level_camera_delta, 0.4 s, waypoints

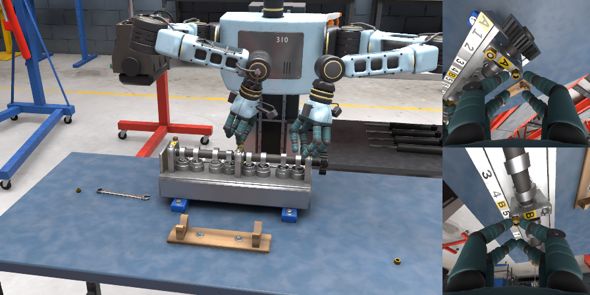R 37 526 1239, -26 96 14, -47 0 -89, 8, tips 19 -12 130, 19 12 130, -19 6 128, -19 -6 128. L 219 525 1141, -24 96 -17, 58 0 -82, 20, tips 19 18 131, 19 -19 131, -19 -18 131, -19 18 131. Base. Camera 1516, 0 41 91, 100 1 0

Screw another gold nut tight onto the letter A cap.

R510500508500597500492t499507497i502489495m500495498r500505498 L504500494500445501501i500500500m500500500r500500500 B500500500
